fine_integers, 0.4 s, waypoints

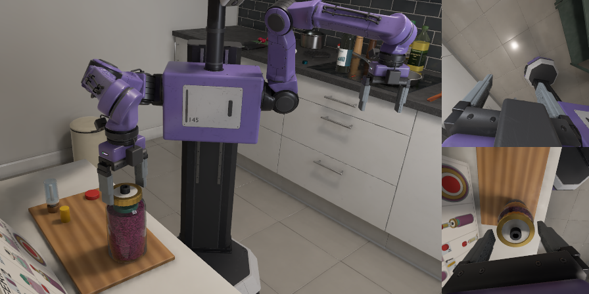R 645 -192 188, 0 0 -100, -81 58 0, 90. L 344 475 314, 0 0 -100, 0 -100 0, 94. Base. Camera 1463 -10 687, -91 3 -42, 1 100 6
64492,-19160,18807,-14356,27912,60,8957,34372,47531,31446,-31411,1,5,9400,0,0,0

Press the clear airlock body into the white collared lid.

61891,-22869,23826,-17424,26881,-721,8957,34347,47565,31418,-31415,1,-1,9400,-2,1,2
